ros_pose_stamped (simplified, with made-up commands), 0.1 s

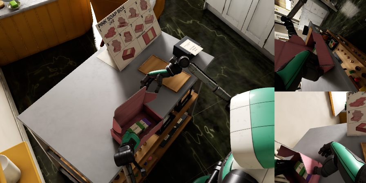R 594 -157 872, -14 82 -56, 99 9 -12, 46, tips 15 16 125, 21 77 125, 4 77 125, -12 79 121, -27 80 109. L 530 98 787, 48 0 -88, 0 100 0, 3, tips 13 -37 123, 24 -54 124, 5 -57 125, -13 -59 121, -28 -88 110. Base. Camera 172 475 1904, 36 -47 -81, -80 -60 -1
right_pose: {position: {x: 0.5939, y: -0.1568, z: 0.8722}, orientation: {x: -0.615, y: -0.632, z: -0.278, w: 0.380}}
right_gripper: {position: 0.0460}
right_thumb: {thumb_x: 0.0147, thumb_y: 0.0163, thumb_z: 0.1245}
right_index: {index_x: 0.0207, index_y: 0.0772, index_z: 0.1255}
right_middle: {middle_x: 0.0037, middle_y: 0.0774, middle_z: 0.1249}
right_ring: {ring_x: -0.0121, ring_y: 0.0788, ring_z: 0.1211}
right_little: {little_x: -0.0274, little_y: 0.0803, little_z: 0.1093}
left_pose: {position: {x: 0.5301, y: 0.0983, z: 0.7866}, orientation: {x: 0.001, y: 0.968, z: 0.002, w: 0.250}}
left_gripper: {position: 0.0033}
left_thumb: {thumb_x: 0.0126, thumb_y: -0.0367, thumb_z: 0.1233}
left_index: {index_x: 0.0238, index_y: -0.0535, index_z: 0.1240}
left_middle: {middle_x: 0.0048, middle_y: -0.0565, middle_z: 0.1248}
left_ring: {ring_x: -0.0128, ring_y: -0.0589, ring_z: 0.1212}
left_little: {little_x: -0.0280, little_y: -0.0878, little_z: 0.1097}
base: {forward: 0.0000, left: 0.0000, turn_left: 0.000}

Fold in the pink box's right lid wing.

right_pose: {position: {x: 0.5866, y: -0.1386, z: 0.8689}, orientation: {x: -0.618, y: -0.629, z: -0.280, w: 0.379}}
right_gripper: {position: 0.0506}
right_thumb: {thumb_x: 0.0157, thumb_y: 0.0113, thumb_z: 0.1245}
right_middle: {middle_x: 0.0042, middle_y: 0.0775, middle_z: 0.1251}
right_ring: {ring_x: -0.0121, ring_y: 0.0787, ring_z: 0.1211}
right_little: {little_x: -0.0279, little_y: 0.0808, little_z: 0.1095}
left_pose: {position: {x: 0.5303, y: 0.1001, z: 0.7666}, orientation: {x: 0.004, y: 0.971, z: 0.007, w: 0.237}}
left_gripper: {position: 0.0000}
left_thumb: {thumb_x: 0.0199, thumb_y: -0.0713, thumb_z: 0.1054}
left_index: {index_x: 0.0202, index_y: -0.0388, index_z: 0.1173}
left_middle: {middle_x: 0.0045, middle_y: -0.0465, middle_z: 0.1201}
left_ring: {ring_x: -0.0116, ring_y: -0.0546, ring_z: 0.1199}
left_little: {little_x: -0.0279, little_y: -0.0888, little_z: 0.1097}
